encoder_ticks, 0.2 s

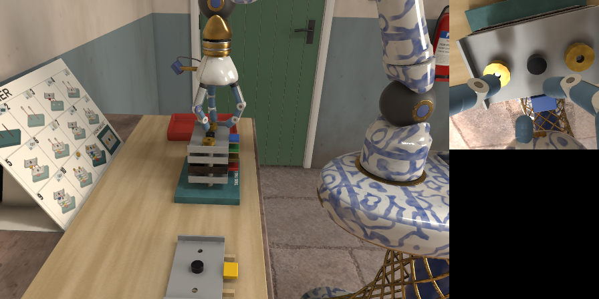R joints -13 15 -13 103 4 63 132, 481 18 186, 0 0 -100, -67 -74 0, 43, tips 0 -33 145, 24 14 145, -24 14 145. Torso joints 526. Base. Camera 440 758 487, 3 -89 -45, -100 -4 2
1897,2215,1903,3220,2088,2765,3545,43,0,-33,145,24,14,145,-24,14,145,526,0,0,2048

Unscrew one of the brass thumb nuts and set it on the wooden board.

1847,2249,1873,3200,2111,2748,3830,50,0,-33,147,29,17,147,-29,17,147,527,0,0,2048
